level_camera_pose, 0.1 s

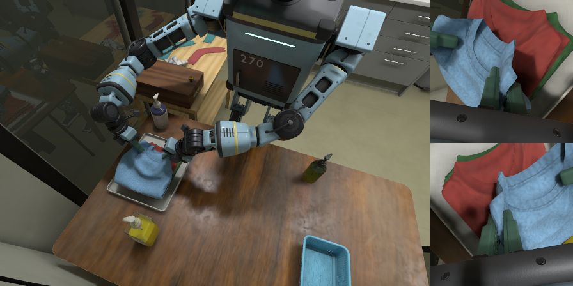R -287 766 491, 38 91 -14, 76 -40 -51, 7. L -171 767 453, -61 78 14, 77 63 -13, 7. Base. Camera 871, 3 82 57, 100 -4 0
R428692373538591486576460449007 L457692363439578514577563487007 B500500500

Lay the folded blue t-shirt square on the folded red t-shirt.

R429693375540591487576459450004 L458693365439578515577563487004
